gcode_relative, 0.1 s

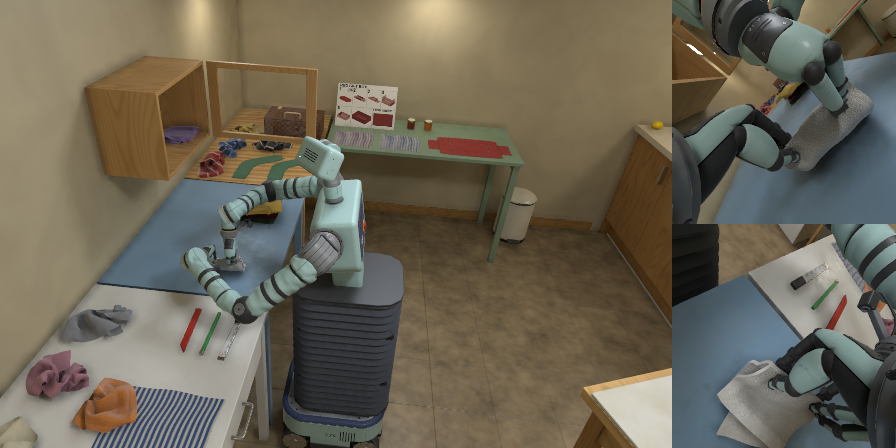R 436 -18 78, 0 -35 -94, -3 94 -35, 4, tips 11 24 105, 18 39 105, 3 42 105. L 519 -14 77, 1 -42 -91, -3 91 -42, 3, tips 13 -27 105, 18 -42 106, 2 -42 107. Base. Camera -56 1448 1227, 6 -84 -54, -99 -10 5

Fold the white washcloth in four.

T1 G91 G1 X0.6 Y5.3 Z-4.6 A-0.5 B0.1 C0.0 S0.0
T2 G91 G1 X-1.1 Y4.8 Z-4.5 A0.0 B0.0 C0.0 S0.0
